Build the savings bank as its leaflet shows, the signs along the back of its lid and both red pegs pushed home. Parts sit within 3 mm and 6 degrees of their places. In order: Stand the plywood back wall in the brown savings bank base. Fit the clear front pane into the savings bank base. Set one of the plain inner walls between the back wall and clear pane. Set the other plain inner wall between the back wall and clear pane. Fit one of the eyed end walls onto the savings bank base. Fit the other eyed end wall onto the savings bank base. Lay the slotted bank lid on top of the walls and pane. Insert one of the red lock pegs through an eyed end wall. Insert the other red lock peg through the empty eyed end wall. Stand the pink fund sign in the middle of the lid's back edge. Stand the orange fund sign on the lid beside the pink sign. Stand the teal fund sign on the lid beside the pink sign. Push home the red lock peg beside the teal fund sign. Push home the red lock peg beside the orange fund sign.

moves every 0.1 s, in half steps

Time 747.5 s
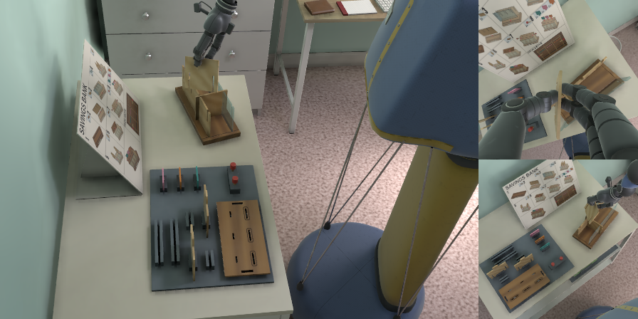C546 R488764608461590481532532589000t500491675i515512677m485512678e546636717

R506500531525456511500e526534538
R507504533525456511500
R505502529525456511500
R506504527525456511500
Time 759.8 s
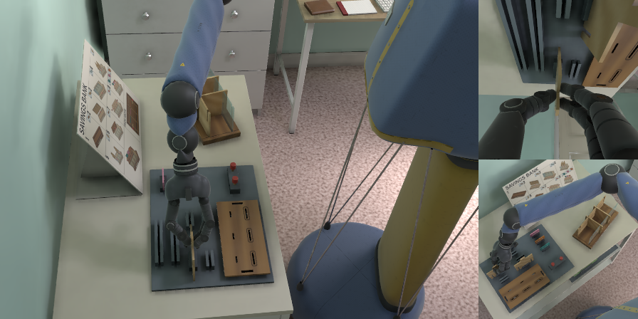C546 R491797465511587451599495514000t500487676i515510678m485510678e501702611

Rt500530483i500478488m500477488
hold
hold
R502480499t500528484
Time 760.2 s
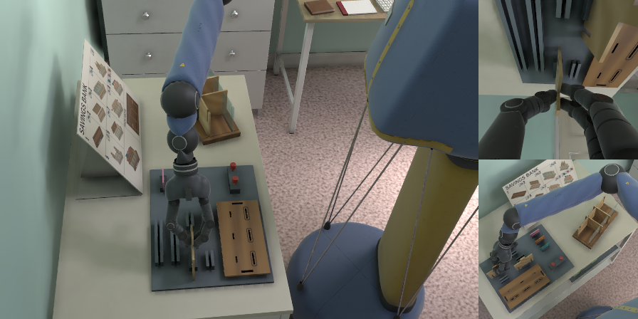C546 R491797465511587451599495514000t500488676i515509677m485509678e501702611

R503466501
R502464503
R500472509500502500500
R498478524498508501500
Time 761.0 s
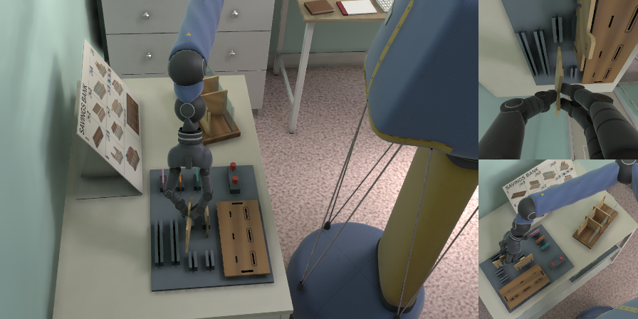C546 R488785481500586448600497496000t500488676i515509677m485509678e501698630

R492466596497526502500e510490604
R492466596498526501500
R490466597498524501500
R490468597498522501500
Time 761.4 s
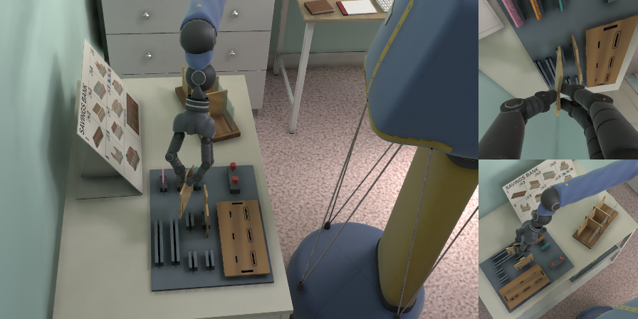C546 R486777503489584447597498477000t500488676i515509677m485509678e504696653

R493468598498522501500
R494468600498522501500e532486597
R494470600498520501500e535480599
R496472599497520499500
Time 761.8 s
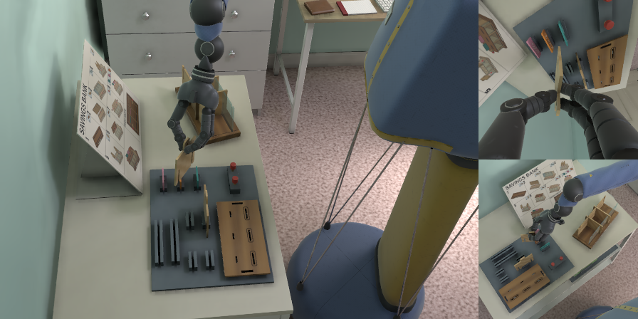C546 R484771526480583448592499462000t500488676i515509677m485509678e511693675

R499474599499520498500
R499476599500518500500
R496476599500518500500
R497476600499520498500e555480590
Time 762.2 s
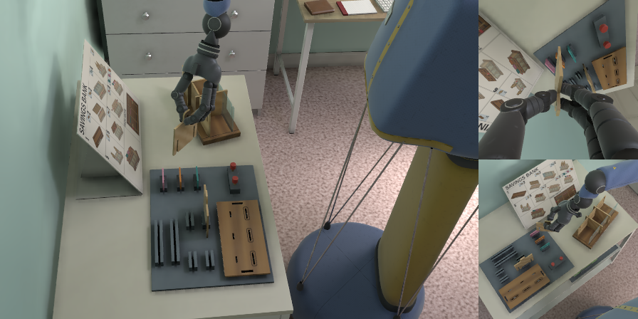C546 R483766548473582450586498449000t500488676i515509677m485509678e521691695

R500478601499520498500
R500480601500520500500
R502484602501520497500
R502486602501520497500e568486576
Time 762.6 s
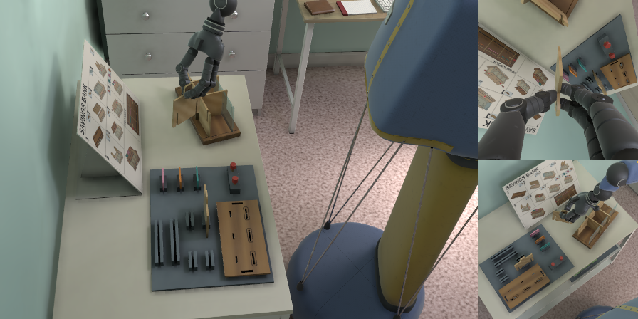C546 R483762571466582454577496436000t500488676i515509677m485509678e535687713

R501486600501520497500e571484577
R502488602501520497500e575488572
R502490602503522496500e573490569
R502494602503522496500e575492563
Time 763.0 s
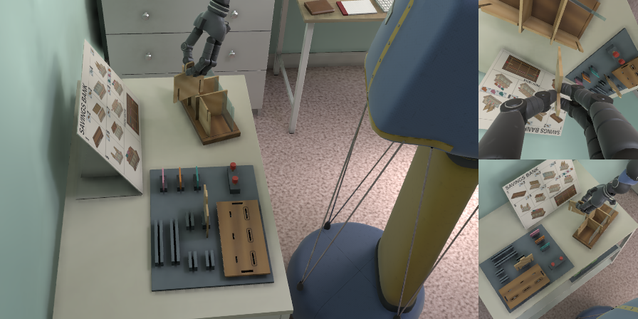C546 R483760594461583460566495425000t500488676i515509677m485509678e550684728

R504498601503522496500e575496556
R504500601503524498500e575492556
R504502601503524498500
R504506601503524496500
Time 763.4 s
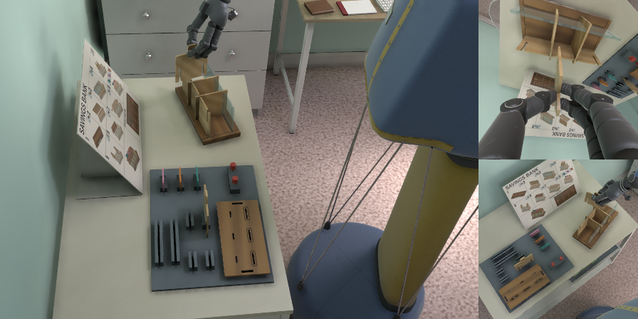C546 R484761617457584468551495414000t500488676i515509677m485509678e566682739

R506512600503522496500
R506516593503516498500
R506516584503510498500e569500532
R504514560503506498500e549500523
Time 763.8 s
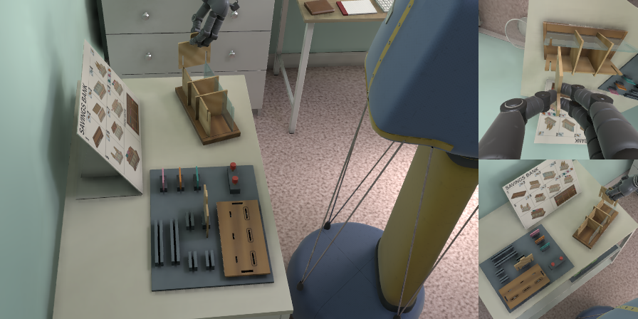C546 R484765638455586475542495409000t500488676i515509677m485509678e582683748

R503510533e531498515
R503508514e520504507
R501502506e513504507
hold
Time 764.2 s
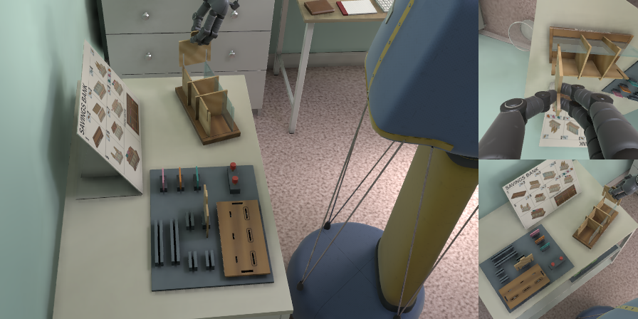C546 R485767641456586475542495409000t500488676i515509677m485509678e585682749

hold
hold
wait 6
R503496496
hold
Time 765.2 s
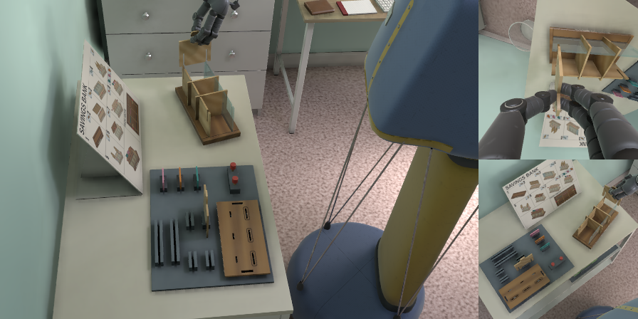C546 R485767641455586475541495409000t500488676i515509677m485509678e585683749

hold
hold
R503508496500498500500
R503522498
R503536498
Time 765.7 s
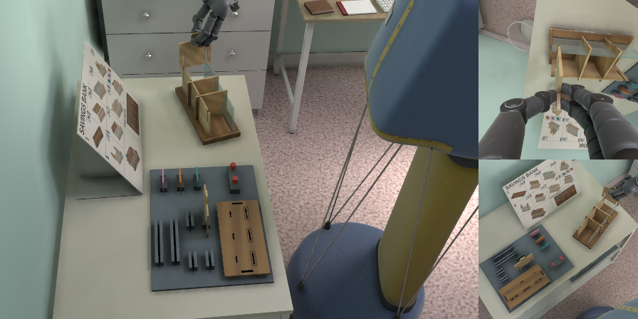C546 R485769641456586475542495409000t500488676i515509677m485509678e586684749

R503544498
R503546496
R502540499
R503528496i500477488
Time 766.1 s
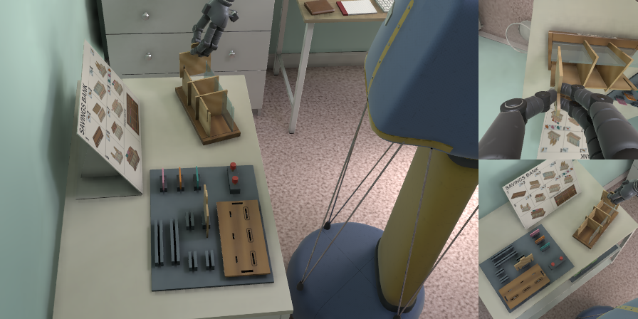C546 R485779641456586475542495409000t500488676i515509677m485509678e585688749

R503522496
R503526496
R502534499e505512502
R502540499e506514503
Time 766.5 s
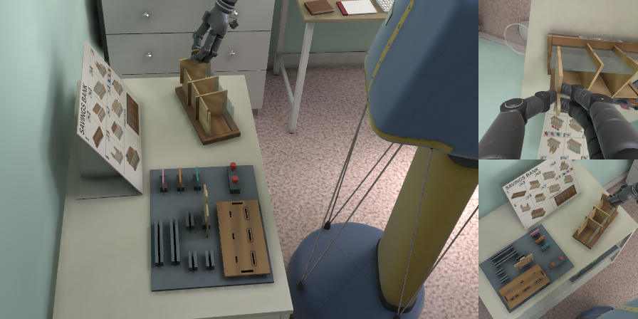C546 R485786641456586475542495409000t500488676i515509677m485509678e585691749

R503538496e505518502
R503530496e506516503
R503518496e504506503
R503508496e504502503
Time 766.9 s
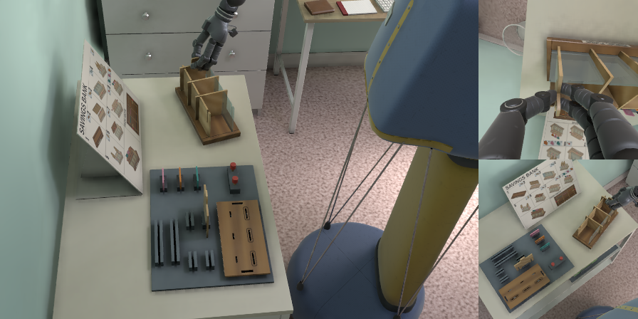C546 R485793641456586475542495409000t500488676i515509677m485509678e585694748

R503502496e507504505
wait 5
Rt500515493i500488495m500488495
Rt500501500i500499500m500499500
Rt500499500i500501500m500501500
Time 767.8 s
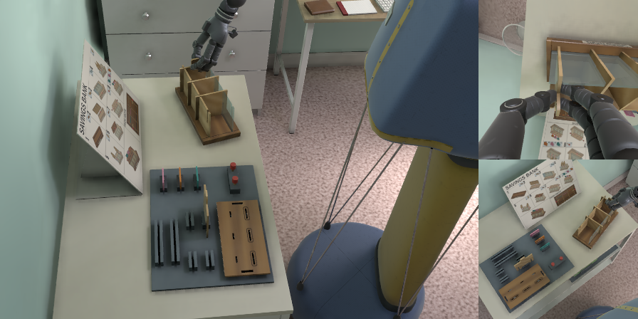C546 R485794641456586475542495409001t500487676i515510678m485510678e585694748

Rt500498500i500503500m500503500
R501498497t500497499i500504499m500504499
Rt500496500i500506500m500507500
Rt500495500
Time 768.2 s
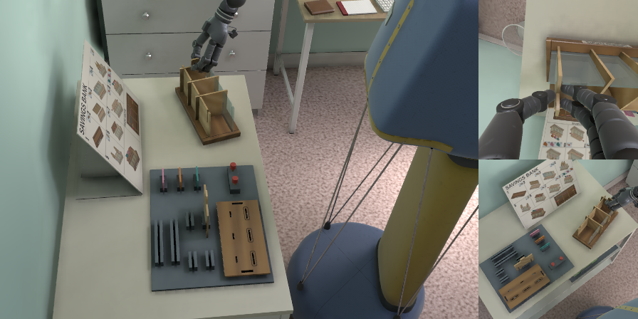C546 R485794641456586475542495409009t500483676i515515677m485515678e585694748

Rt500497501
Rt500499500
Ri500501500
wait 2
R502480499
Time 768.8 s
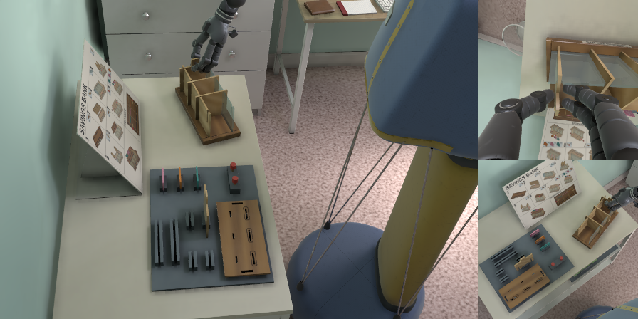C546 R485794641456586475542495409014t500481676i515517678m485518678e585694748

R502460499
R503450496
R503450496
R502456495
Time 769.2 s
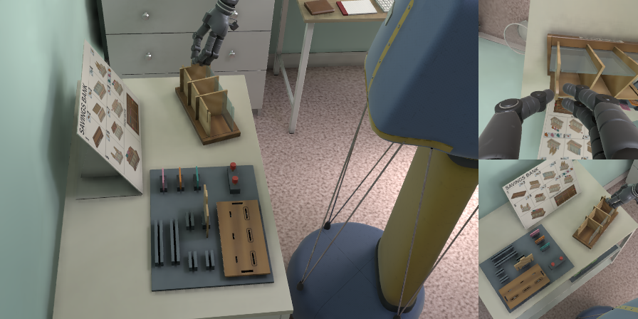C546 R485785641455586475542495409014t500481676i515517678m485518678e586691749

R501466490
R502472471498498501500
R505474451497496504500
R506476425498490505500e465496487
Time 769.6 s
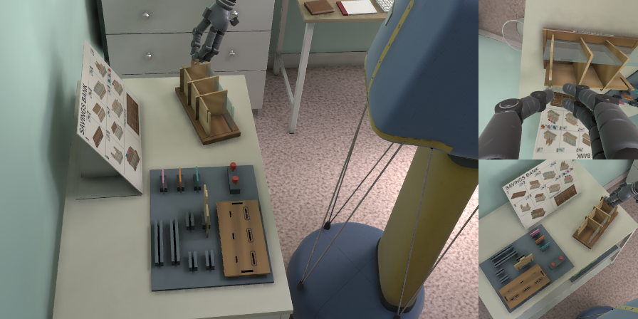C546 R485779636455585473544495410014t500481676i515517678m485518678e583690748

R508476408499482507500
R508478397501474506500
R511482393502472508500
R511486393502472508500e436504460
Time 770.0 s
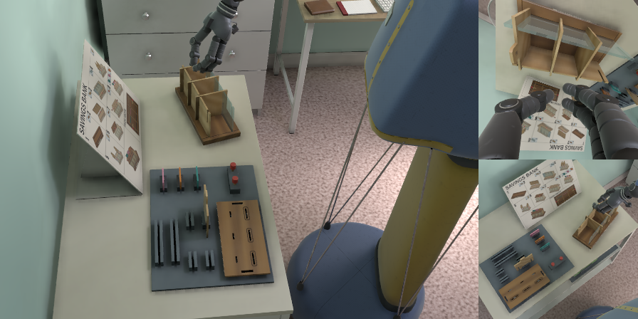C546 R486775614456583466558498419014t500481676i515517678m485518678e569690741

R513490392503474505500
R512492390503474505500
R512496390503474505500
R512498390505474504500e424508439
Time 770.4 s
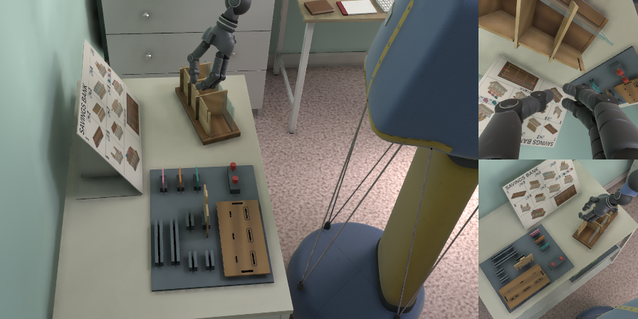C546 R489774591460582460573503432014t500481676i515517678m485518678e552692729

R512500390506476503500e419502429
R512502390506476503500e422506422
R514506391507474501500e424504419
R514506391508474498500e425502411
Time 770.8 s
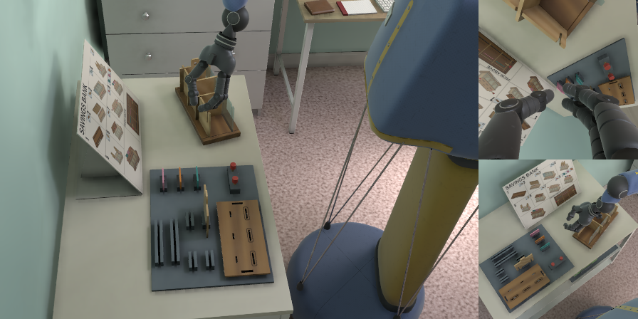C546 R491775567466584457584507447014t500481676i515517678m485518678e533692710

R513508392508476498500e428500405
R513508392508474498500e433498402
R513508392510474497500
R513510392510474494500
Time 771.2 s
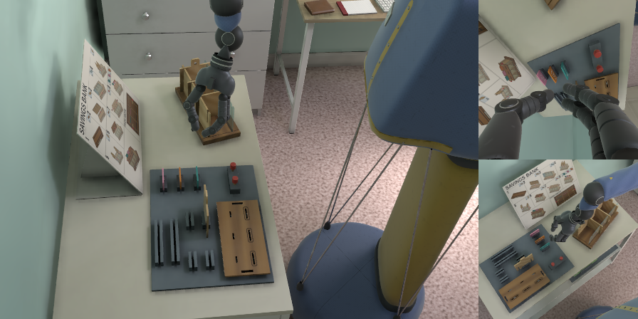C546 R493777544476587457593508465014t500481676i515517678m485518678e517691687

R511510393509472492500
R513510396509470492500e454496390
R512510399508470491500e460492387
R511510402508470491500e465490389
